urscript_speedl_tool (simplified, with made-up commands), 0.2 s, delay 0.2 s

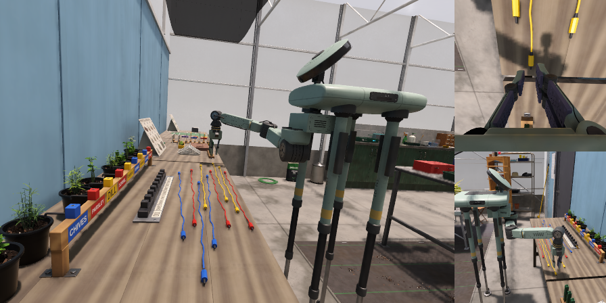R -69 264 1566, 0 100 1, -99 0 -17, 20. Base. Camera 1174, 1 16 99, 100 -8 0

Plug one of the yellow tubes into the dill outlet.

speedl(in_tool([-0.002, -0.004, 0.003, 0.01, 0.03, 0.00]), a=5)
rq_move(212)
set_base([0.000, 0.000, 0.00])
